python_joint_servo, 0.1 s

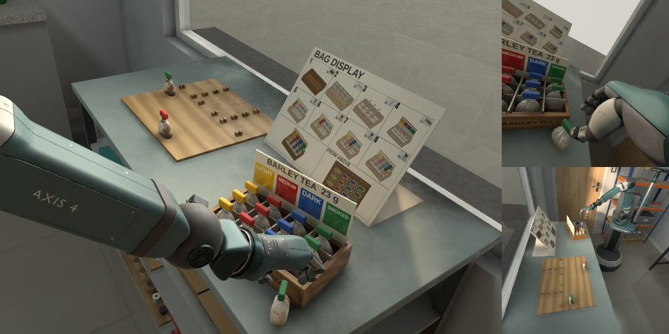R joints 66 1 132 -2 20, 285 -434 125, 29 -13 -95, 14 -98 17, 38, tips 15 20 125, 21 73 126, 4 74 126. Torso joints 473. Base. Camera -158 -341 642, 82 -6 -57, -4 -100 5
arm.servo_j([1.146, 0.023, 2.303, -0.042, 0.353])
arm.gripper.move(0.038)
arm.move_thumb(0.015, 0.020, 0.125)
arm.move_index(0.021, 0.073, 0.126)
arm.move_middle(0.004, 0.074, 0.126)
torso.move(0.473)
base.move(0.000, 0.000, 0.000)

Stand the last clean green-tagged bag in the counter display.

arm.servo_j([1.141, 0.042, 2.303, -0.061, 0.358])
arm.gripper.move(0.039)
